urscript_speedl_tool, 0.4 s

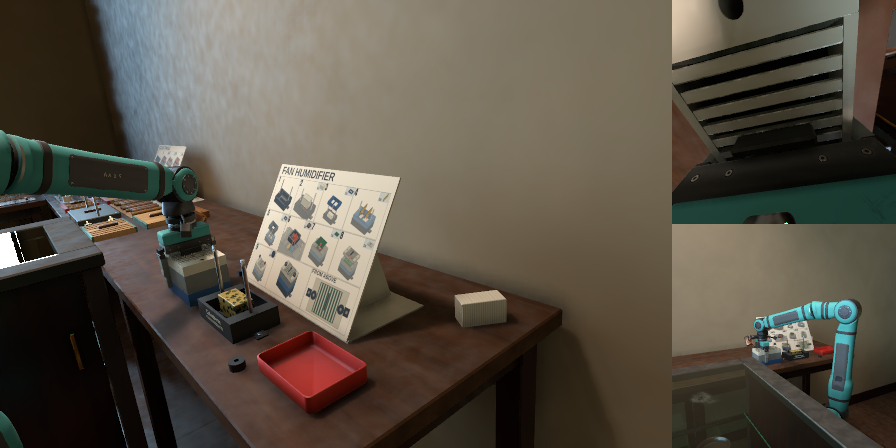R -389 375 998, 0 100 0, -79 0 -61, 104. Camera 407, -3 27 96, 100 10 0

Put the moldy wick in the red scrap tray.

speedl(in_tool([-0.001, 0.001, -0.027, 0.00, 0.00, 0.00]), a=5)
rq_move(1)
